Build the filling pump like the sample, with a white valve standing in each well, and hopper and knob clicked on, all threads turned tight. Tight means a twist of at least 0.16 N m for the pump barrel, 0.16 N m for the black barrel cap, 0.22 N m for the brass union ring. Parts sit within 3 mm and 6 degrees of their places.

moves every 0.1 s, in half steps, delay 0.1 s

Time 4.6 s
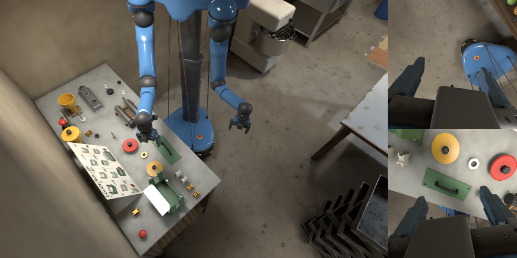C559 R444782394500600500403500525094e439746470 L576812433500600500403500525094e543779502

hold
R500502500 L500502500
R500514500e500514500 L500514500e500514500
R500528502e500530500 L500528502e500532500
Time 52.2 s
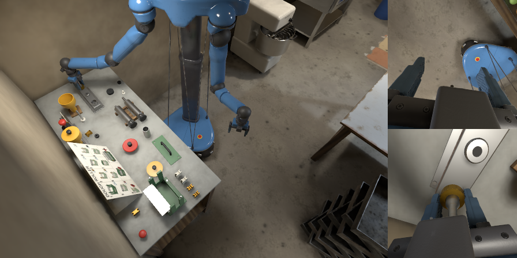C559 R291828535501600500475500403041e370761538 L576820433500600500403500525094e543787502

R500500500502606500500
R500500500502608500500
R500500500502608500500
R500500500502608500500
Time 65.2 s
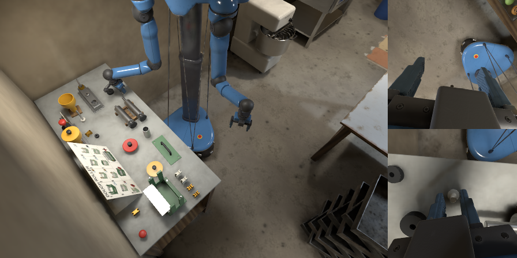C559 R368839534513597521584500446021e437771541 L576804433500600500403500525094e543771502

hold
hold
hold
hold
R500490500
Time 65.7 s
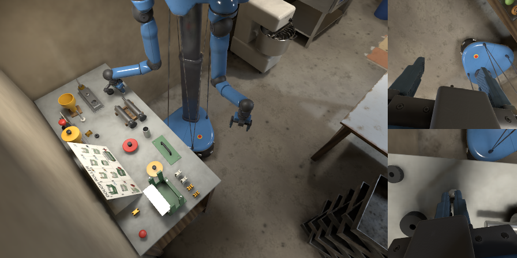C559 R368839534513597521584500446009e437771541 L576804433500600500403500525094e543771502

R498476498
R483460486500494500500
R464446473500490500500
R445440459500488498500
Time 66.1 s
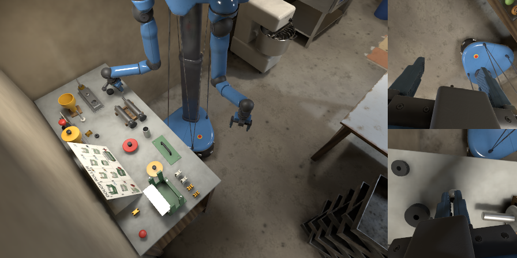C559 R364830531512597521586500450009e433771540 L576804433500600500403500525094e543771502

R430442450500486498500
R423452443500484500500
R419462438500484500500
R417468436500486500500
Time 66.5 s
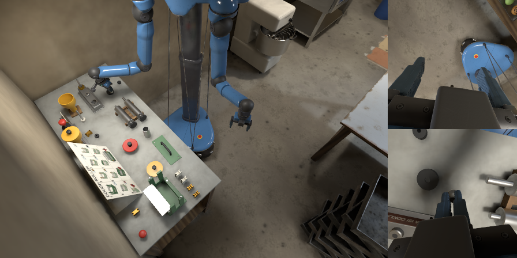C559 R349820520510597523591500459009e421770535 L576804433500600500403500525094e543771502

R417474436498488500500
R417490436498490500500
R419506438500490502500
R436516452500492502500
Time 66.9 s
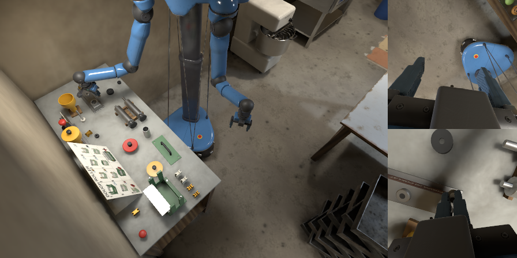C559 R331817506509597524594499467009e401764526 L576804433500600500403500525094e543771502

R459518468
R481512484498498502500
hold
hold
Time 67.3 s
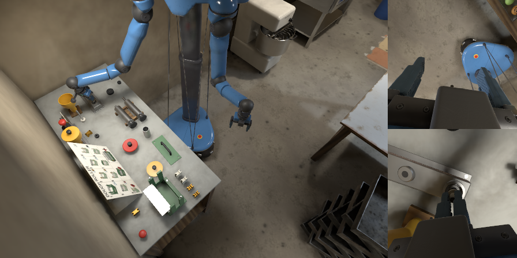C559 R323820500508597524595500470009e391758520 L575804433500600500403500525094e543771502

hold
R500508502
R500516502
R500520502
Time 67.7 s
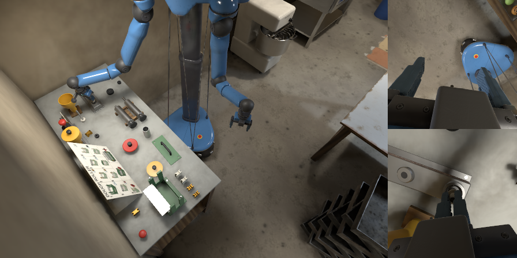C559 R323821500507597523595500470009e391758520 L576804433500600500403500525094e543771502

R500520500
R500516500
R502510500
R502512500
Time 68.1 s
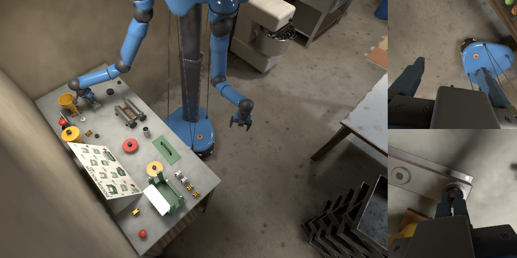C559 R323825500508597523595500470009e391758520 L576804433500600500403500525094e543771502

R500516500
R500510500
hold
hold
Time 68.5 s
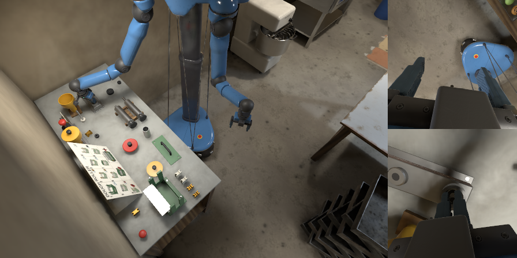C559 R323827500508597523595500470009e390758520 L576804433500600500403500525094e543771502

R500500500500500500516
hold
hold
hold
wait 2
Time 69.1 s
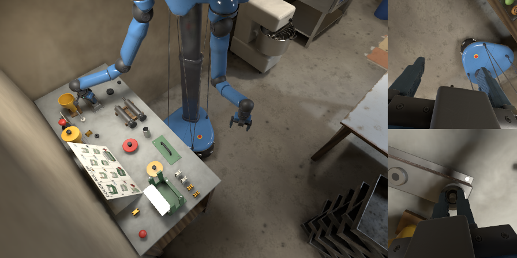C559 R323827500507597523595500470025e391758520 L576804433500600500403500525094e543771502

R500492502
R498474502
R511464493500486500506
R532464479498464500500
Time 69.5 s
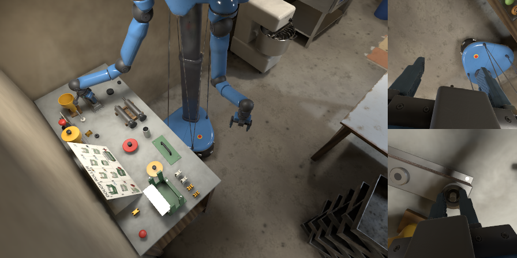C559 R323823500507597523596500472025e392759520 L575804433500600500403500525094e543771502

R555472465494442499512
R574480455494426499500
R587486448494418499514
R591492446494418497500
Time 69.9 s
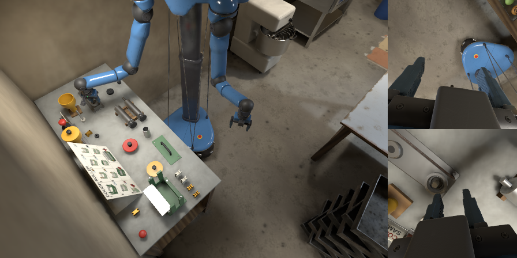C559 R337818492496598520598500519043e408766523 L576804433500600500403500525094e543771502

R591496446494418495506
R589498446494416495500
R591498446494414495507
R593498446497414494500
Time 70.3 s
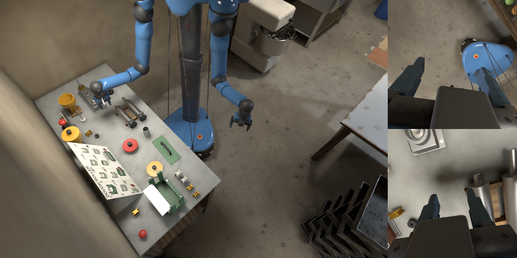C559 R354817481489599512573500568049e420769527 L576804433500600500403500525094e543771502

R593498444497414492506
R593498444497412492500
R595498446499412494505
R595498446501412494500
